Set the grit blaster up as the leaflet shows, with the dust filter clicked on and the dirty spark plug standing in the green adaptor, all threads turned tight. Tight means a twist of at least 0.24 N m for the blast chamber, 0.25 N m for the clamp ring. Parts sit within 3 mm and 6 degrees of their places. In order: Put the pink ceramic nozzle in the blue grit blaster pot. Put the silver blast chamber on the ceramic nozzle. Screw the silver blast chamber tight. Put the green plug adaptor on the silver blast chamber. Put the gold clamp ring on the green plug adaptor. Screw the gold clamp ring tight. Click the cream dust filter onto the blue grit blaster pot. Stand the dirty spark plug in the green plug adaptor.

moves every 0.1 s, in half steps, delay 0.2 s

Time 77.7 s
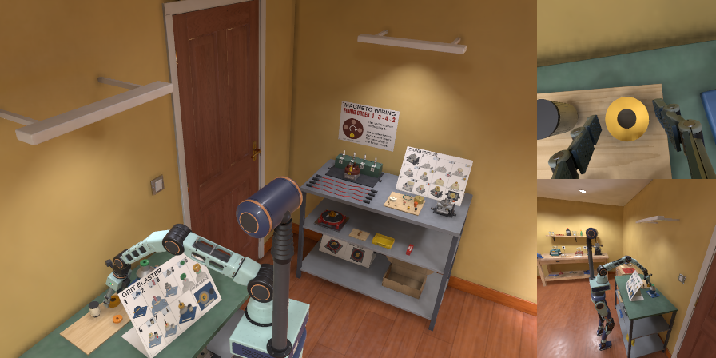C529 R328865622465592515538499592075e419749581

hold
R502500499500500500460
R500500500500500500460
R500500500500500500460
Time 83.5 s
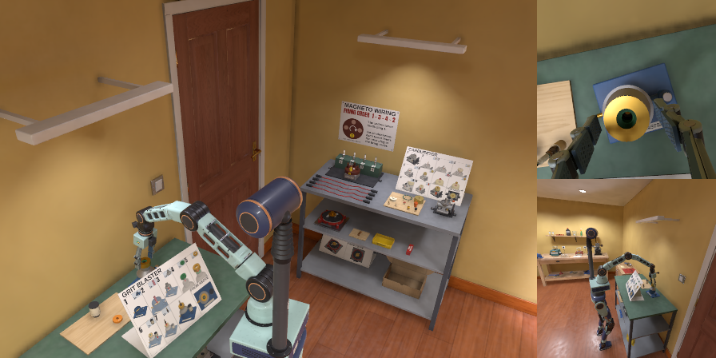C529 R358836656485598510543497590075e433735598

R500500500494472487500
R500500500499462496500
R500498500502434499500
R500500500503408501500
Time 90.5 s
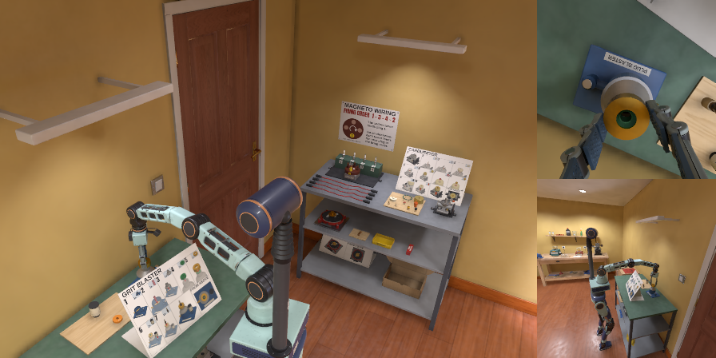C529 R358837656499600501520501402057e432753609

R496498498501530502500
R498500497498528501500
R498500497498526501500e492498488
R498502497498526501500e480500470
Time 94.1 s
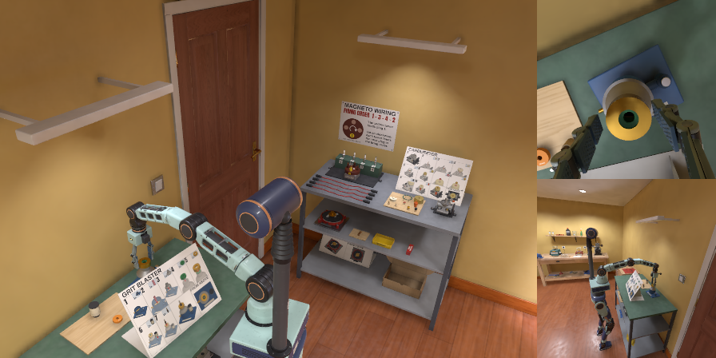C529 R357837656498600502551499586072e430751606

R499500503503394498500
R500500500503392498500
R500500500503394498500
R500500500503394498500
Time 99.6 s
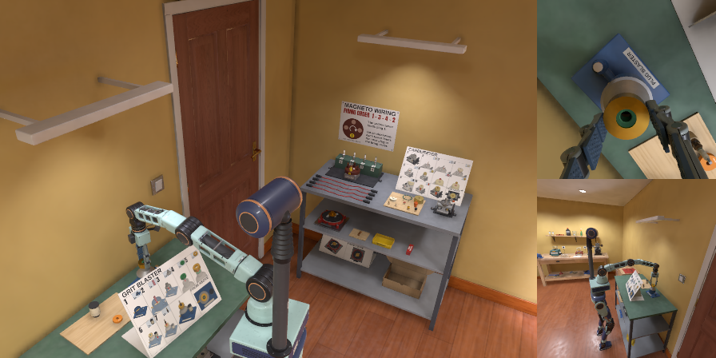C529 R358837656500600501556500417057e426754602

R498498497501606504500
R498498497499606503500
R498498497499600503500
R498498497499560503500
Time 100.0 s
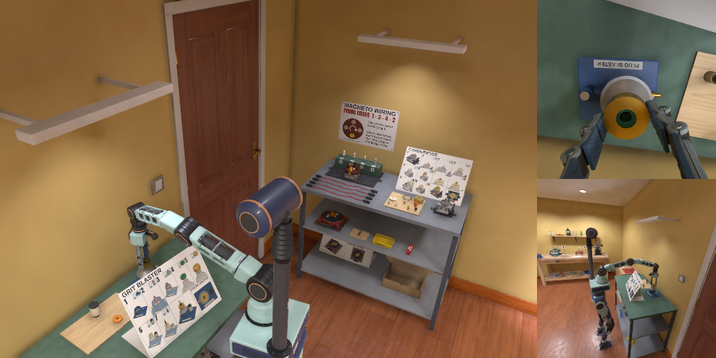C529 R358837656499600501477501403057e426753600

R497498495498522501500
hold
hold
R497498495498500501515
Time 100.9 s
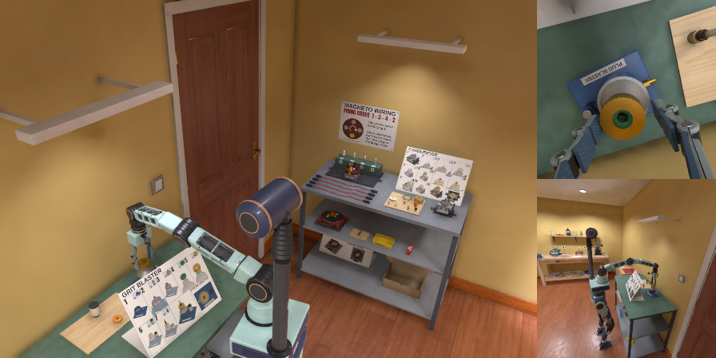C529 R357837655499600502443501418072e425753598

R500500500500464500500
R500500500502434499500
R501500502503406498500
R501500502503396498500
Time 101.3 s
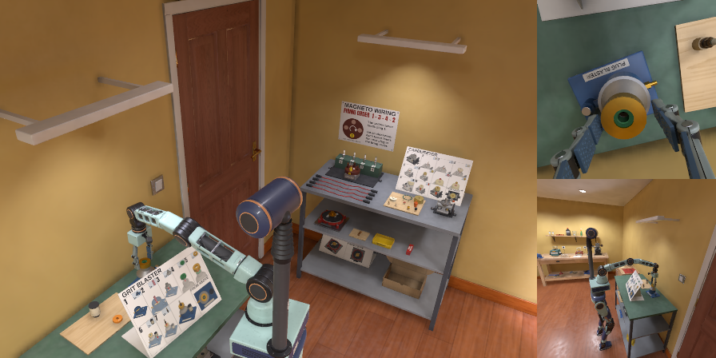C529 R357837655498600501455500411072e425753599

R501500502502394499500
R500500500502394499500
R500498500503394498500
R500498500503392498500
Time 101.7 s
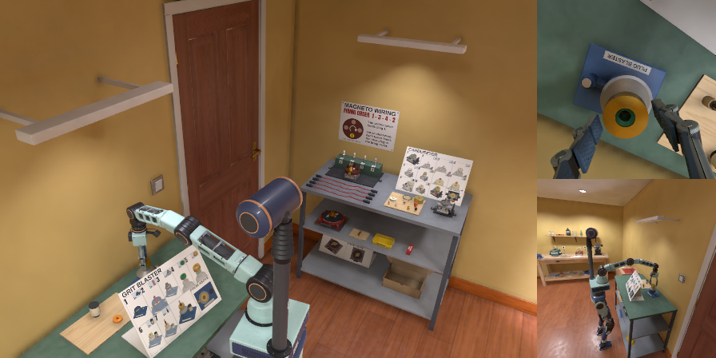C529 R357837655499600502529502404072e426752600

R500500500502394499500
R500502500502394499500
R501500502503396498500
R500500500503396498500
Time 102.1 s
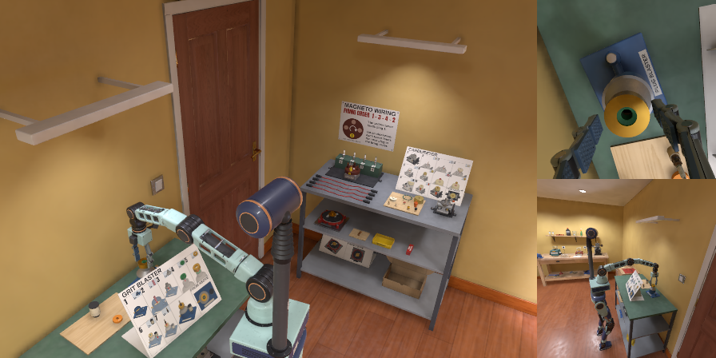C529 R357837655498600502590502457072e427751602

R500500500503394498500
R500500500502394499500
R500500500501394497500
R500500500503396498500
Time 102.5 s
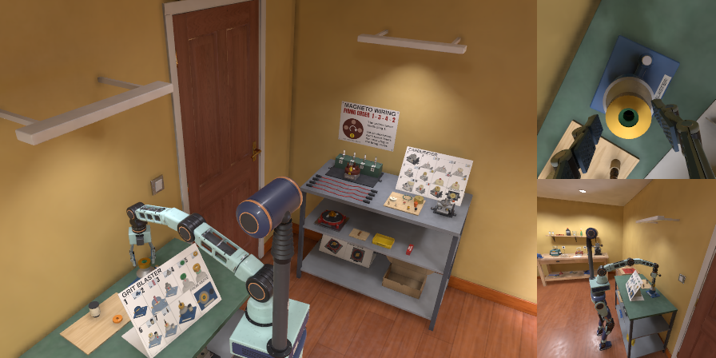C529 R357837655498600502594501535072e429751604

R500502500503394498500
R503498501503392498500
R501500502503394498500
R500500500502394499500
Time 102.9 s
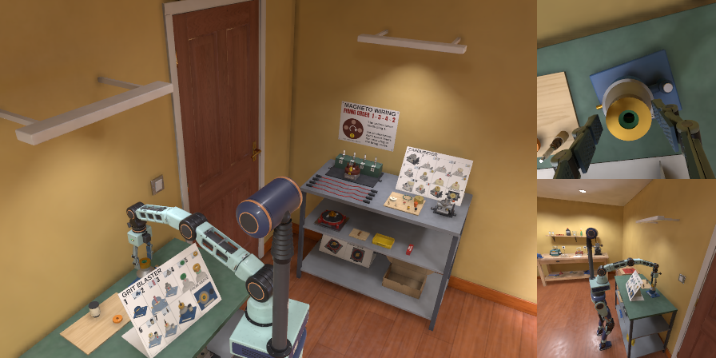C529 R357837655498600502538499593072e430751606

R500502500502396499500
R500500500503392498500
R499500498503394498500
R500500500503396498500
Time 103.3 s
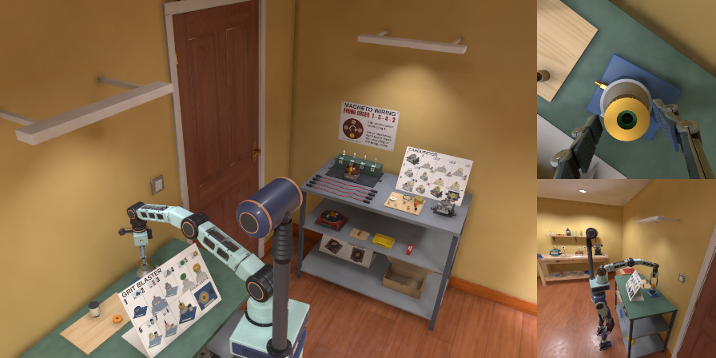C529 R357837656498600501458498591072e432751608

R501500502503394498500
R500500500502396499500
R500500500502394499500
R501500502503396498500
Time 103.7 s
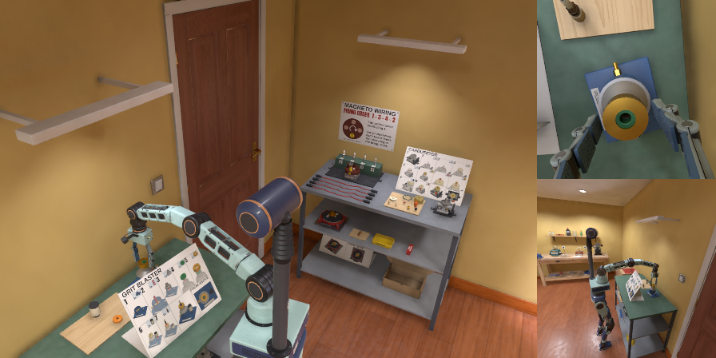C529 R357837656498600502405498532072e433752609

R500500500503392498500
R499500498503394498500
R500500500502402499500
R500500500502440499500
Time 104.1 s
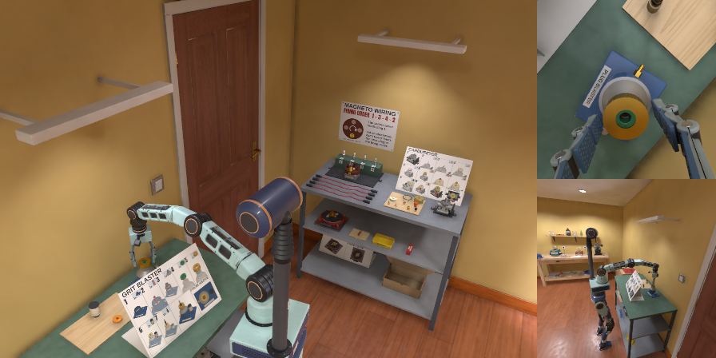C529 R357837655499600502412499453072e434753611

hold
hold
R500500500500500500460
R500500500500500500460
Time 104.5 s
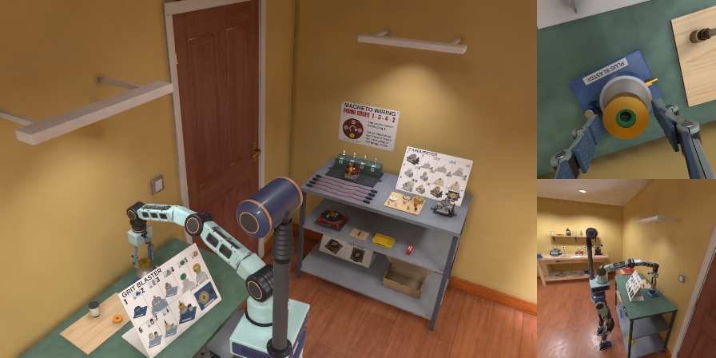C529 R357837656499600502443501418072e434753612

R500500500500500500460
R500500500498500501460
R499500498498500501490
R499500498500500500490
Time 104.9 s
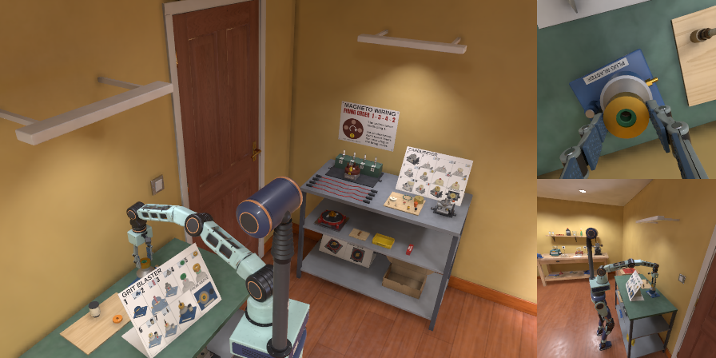C529 R357837656499600502443501418057e434753612

R499500498500500500490
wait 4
R499502498498516501500
R499502498498538501500
R499504498498566501500
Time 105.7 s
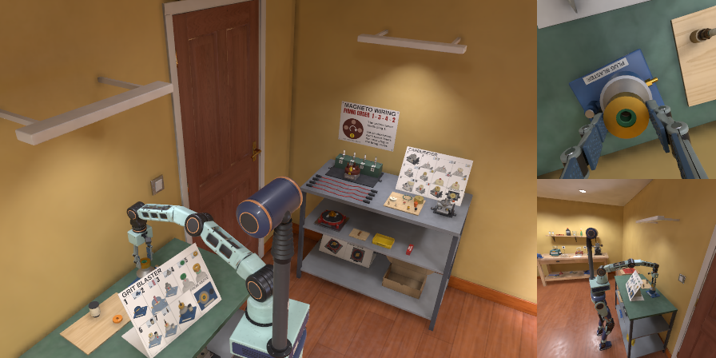C529 R357837656498600502443501418057e434753612

R499504498497590502500
R499504498495604503500
R498502497496604505500e504494502
R498502497496604505500
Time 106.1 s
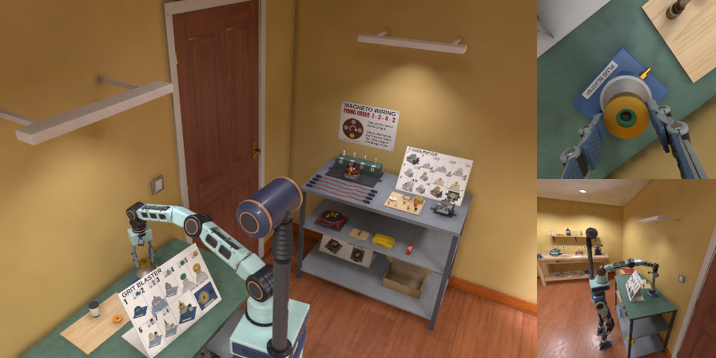C529 R357837656500600503412501452057e433753611

R498502497496604508500
R498502497497606507500
R496502498497606507500
R496502498497606507500
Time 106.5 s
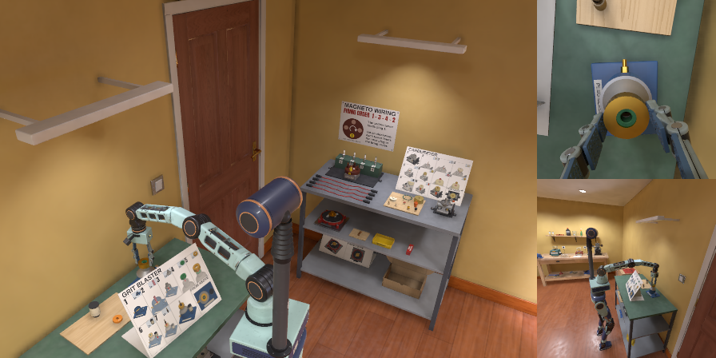C529 R358837656500600502404499529057e432753610

R496502498499604506500
R496502498498604504500
R496500498498606504500
R496500498498604504500
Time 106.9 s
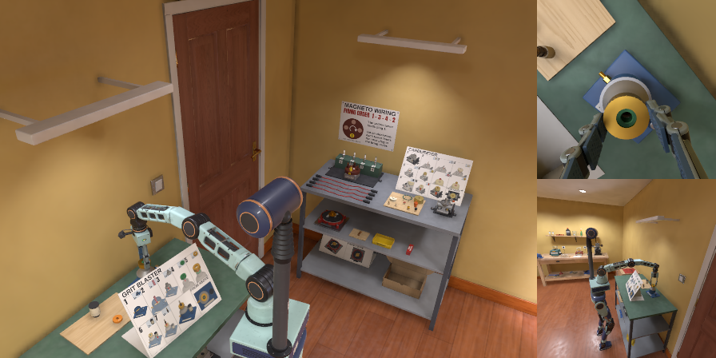C529 R358837656499600501453499588057e431753608

R494500499498604504500
R494500499498604504500
R494500499498606504500
R494500499496604505500
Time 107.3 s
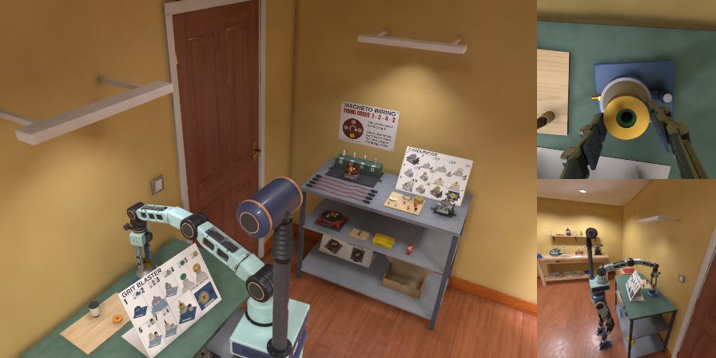C529 R358837656499600502530498595057e430751606

R494500499496604505500
R494500499496606505500
R494500499495606506500
R496500501496604508500
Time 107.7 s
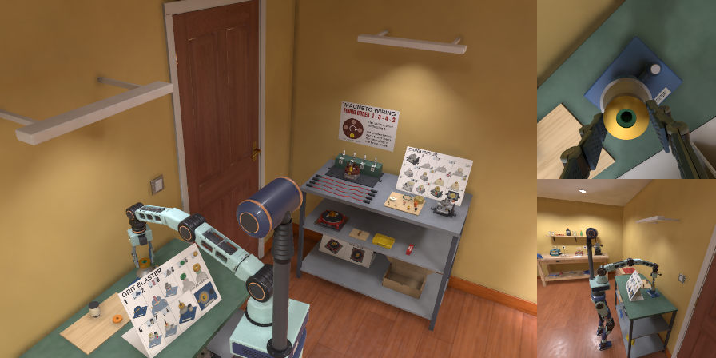C529 R358838656500600503589499546057e429752604

R497500499497604507500
R497500499499602506500
R497498499499604506500
R497498499499604506500
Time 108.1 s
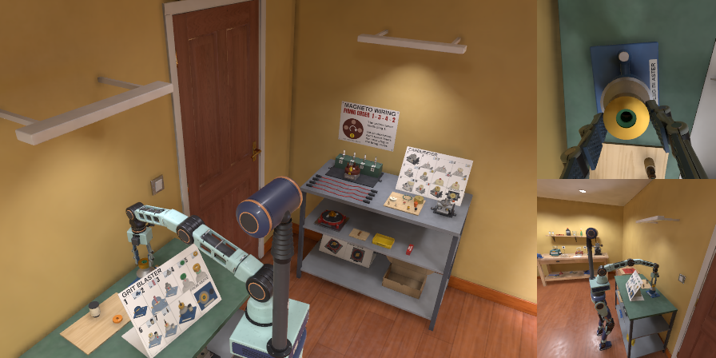C529 R358838656500600501595500468057e427754603

R497498499500602507500
R496498498499604506500
R496498498501604504500
R498498497499606503500
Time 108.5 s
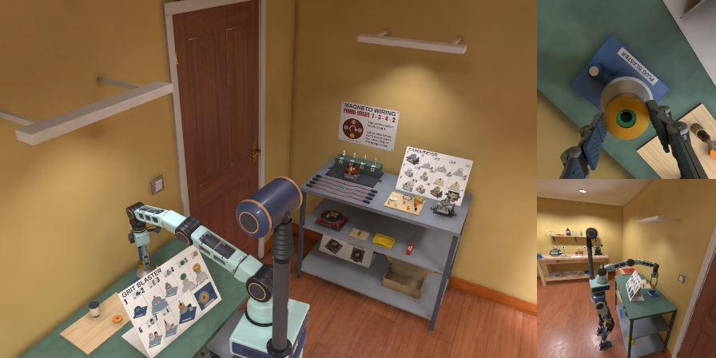C529 R358838656500600501544501410057e426754602

R498498497499596503500
R498498497499564503500
R498498497498532501500
R498498497498518501500
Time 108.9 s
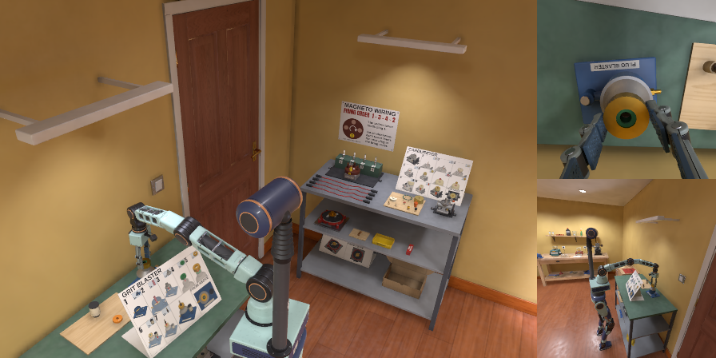C529 R358838656499600502469501405057e425753599

R498498497498514501500
R498498497498514501500
R497498495498514501500
R497498495498516501500
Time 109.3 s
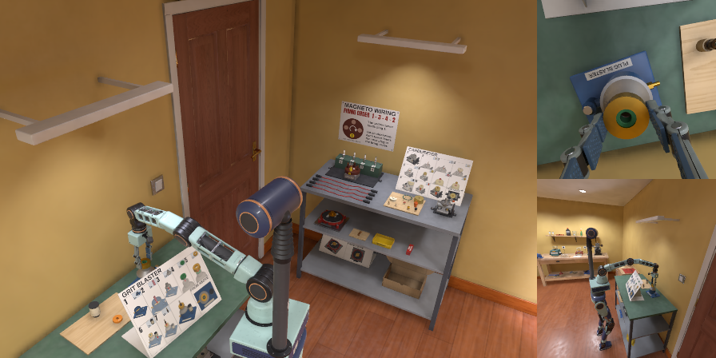C529 R358838656499600502452502412057e425753599

R499500496498516501500e496502493
R499502496497516502500e490508485
R499500496497516502500e484514480
R499502496498516501500e480520477
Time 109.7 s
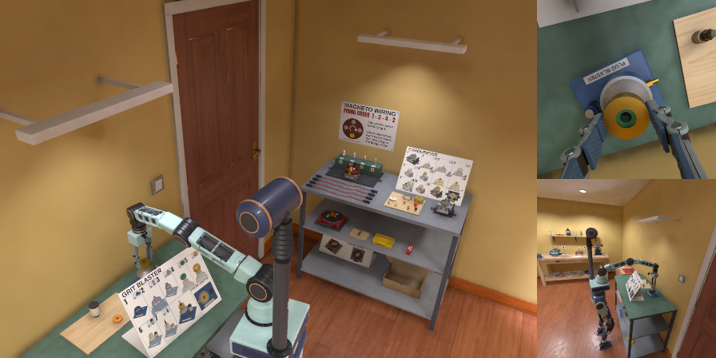C529 R358838656499600502443502418057e424754598

R498502494498516501500e480524475
R503504498497518499500e483536478
R504506499497520499500e480552477
R498502494500514500500e478552479
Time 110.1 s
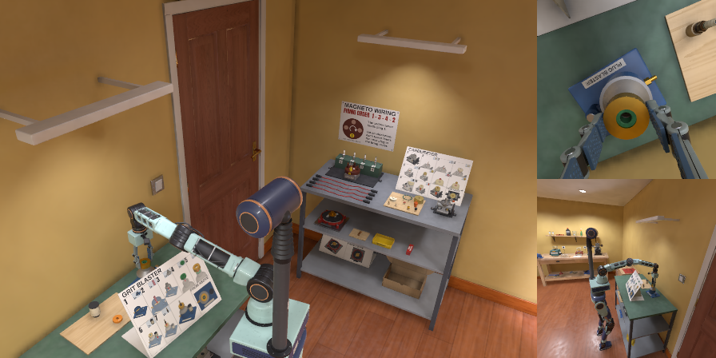C529 R358838656499600502435501424057e421758593

R496500493
Re496514493
hold
hold
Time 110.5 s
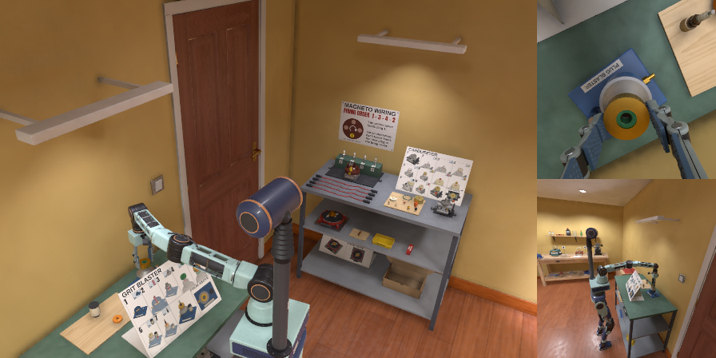C529 R358837656498600502429500429057e417766589

R496500493500504500515
hold
hold
hold
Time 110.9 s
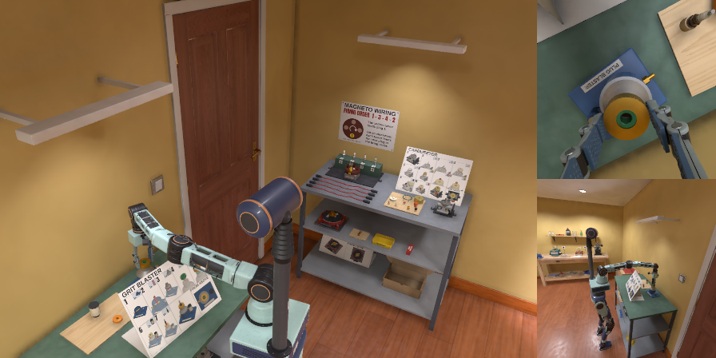C529 R358838656498600502429500430060e417767589

R502500503500498500500
R501500502500482500500
R501500502500466500500
R501500502502452499500
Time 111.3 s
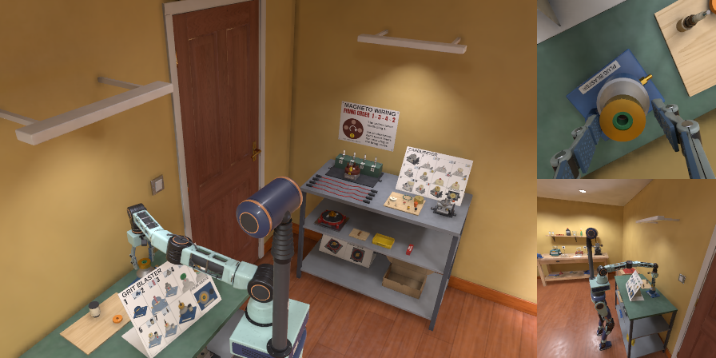C529 R357838655498600502429500430072e417767588

R501500502502448499500
R500500500502466499500
hold
hold
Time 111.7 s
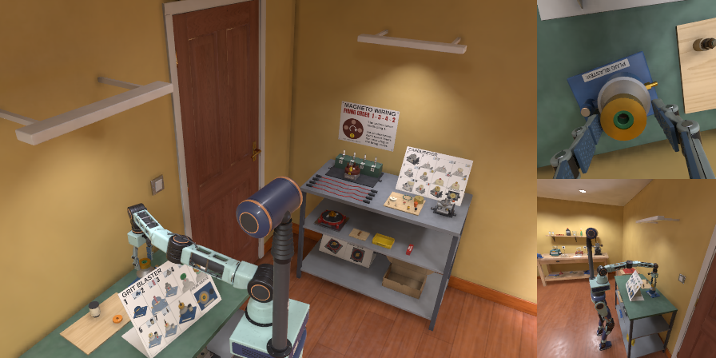C529 R357838655498600502456501410072e417766589

R500500500500500500460
R500498500500500500460
R500500500500500500460
R499500498498500501460
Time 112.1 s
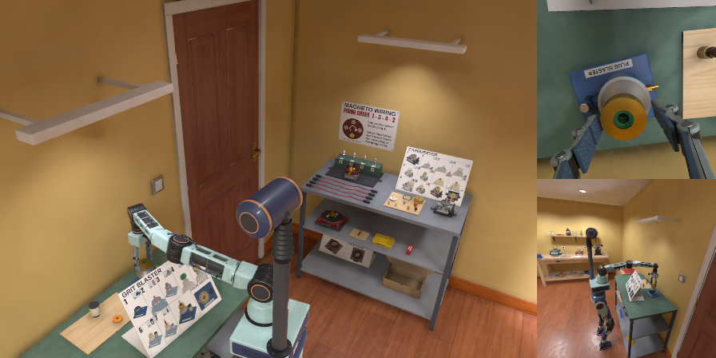C529 R357838655498600502460501408071e417766589

R498500494498500501490
R498500494497500499490
R498500494497500499490
hold
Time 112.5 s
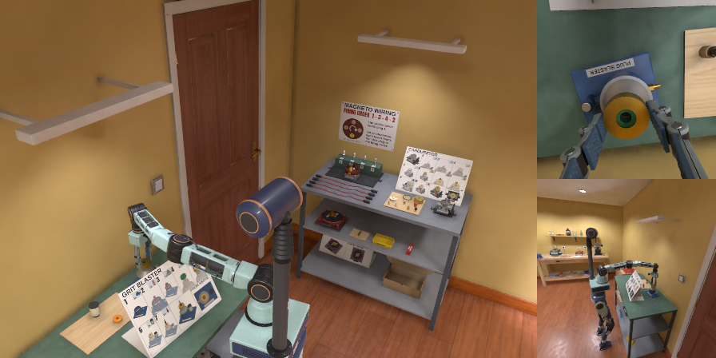C529 R358837656498600502460502408057e417766589

hold
hold
hold
R498500494498516501500
R498500494498532501500
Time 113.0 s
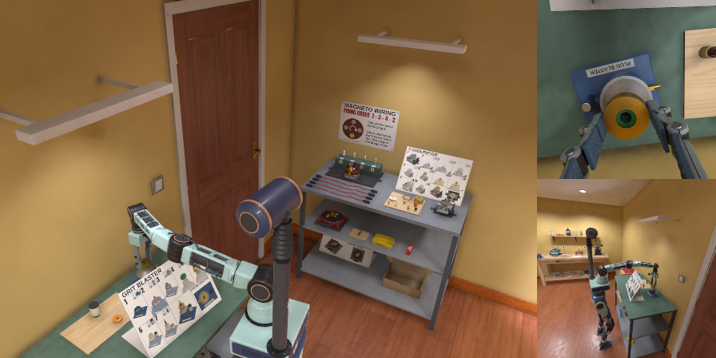C529 R358837656499600502460501408057e418766590

R498500494498536501500e497508495
R497500492498532501500
R496500493498520501500
hold
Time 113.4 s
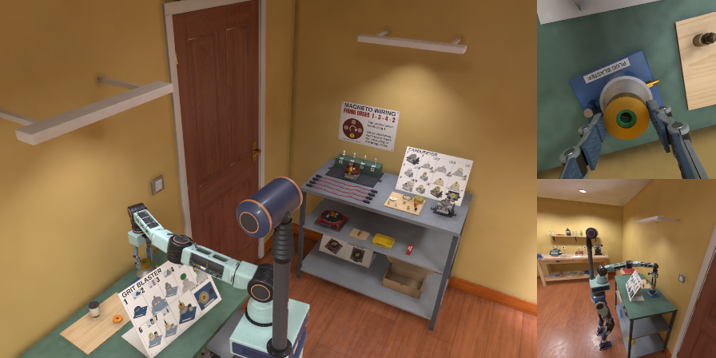C529 R358837656499600502445501417058e417767589

hold
R497502492498520501500
R497502492498534501500
R496500493498526501500
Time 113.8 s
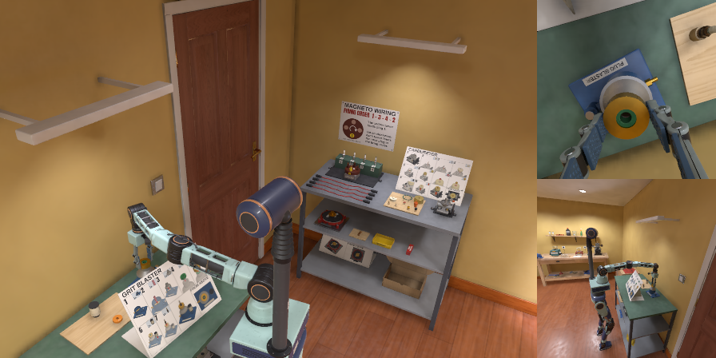C529 R358837656499600502439501420057e417767589

hold
hold
R496500493498502501515
hold
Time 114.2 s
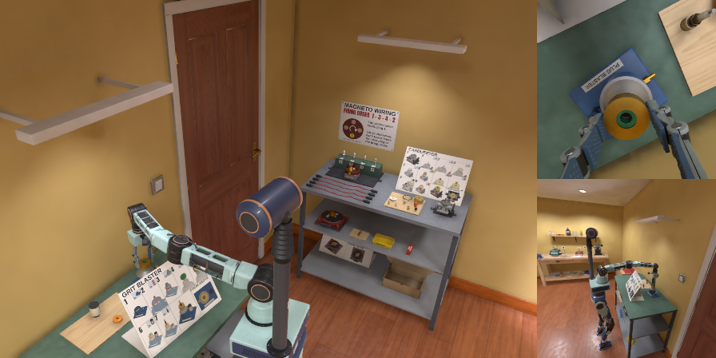C529 R358837656499600502429501429057e417767589

hold
hold
R501500502500498500500
R501500502500484500500
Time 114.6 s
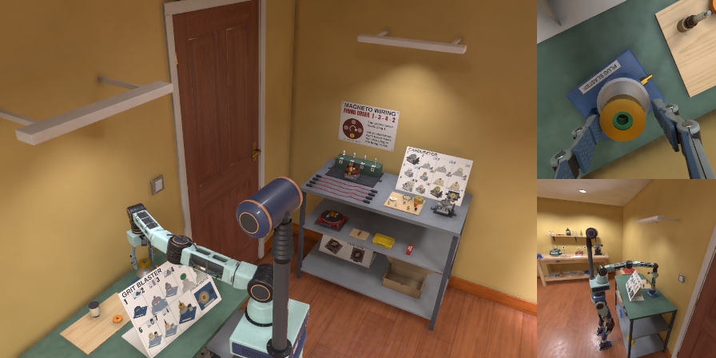C529 R357837655499600502429500430072e417767589

R500500500500466500500
R500500500502444499500
R500500500502426499500
R500500500502420499500
